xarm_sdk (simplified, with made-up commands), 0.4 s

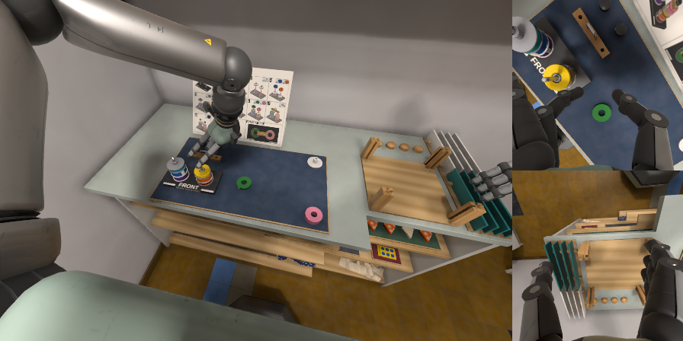R 472 -505 240, 0 0 -100, 0 100 0, 126, tips 0 -75 145, 23 74 147, 0 74 147, -23 74 147. L 572 219 147, 22 27 -94, 77 -64 0, 40, tips 0 30 145, 23 -103 129, 0 -28 146, -23 -102 130. Base. Head 12 50. Camera 130 14 596, 63 13 -77, 20 -98 0
right.set_servo_cartesian([472.5, -504.5, 240.0, 179.9, -0.1, -180.0])
right.set_gripper_position(850)
right.move_thumb(0.0, -75.3, 145.1)
right.move_index(23.0, 73.6, 146.7)
right.move_middle(0.0, 73.6, 146.7)
right.move_ring(-23.0, 73.6, 146.7)
left.set_servo_cartesian([572.2, 219.4, 146.6, -179.7, -20.0, 50.2])
left.set_gripper_position(270)
left.move_thumb(0.0, 30.1, 144.7)
left.move_index(23.0, -102.7, 129.2)
left.move_middle(0.0, -27.7, 146.2)
left.move_ring(-23.0, -101.8, 129.8)
base.move(0.0, 0.0, 0.0)
head.move(11.5, 50.0)

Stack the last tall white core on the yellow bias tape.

right.set_servo_cartesian([472.4, -504.7, 239.9, 179.9, 0.0, -180.0])
left.set_servo_cartesian([606.0, 125.9, 132.2, -179.9, -20.0, 35.2])
left.set_gripper_position(269)
left.move_thumb(0.0, 30.3, 144.6)
left.move_index(23.0, -101.8, 129.8)
left.move_middle(0.0, -27.8, 146.1)
left.move_ring(-23.0, -102.5, 129.1)
base.move(0.0, -0.1, 0.0)
head.move(11.4, 50.0)
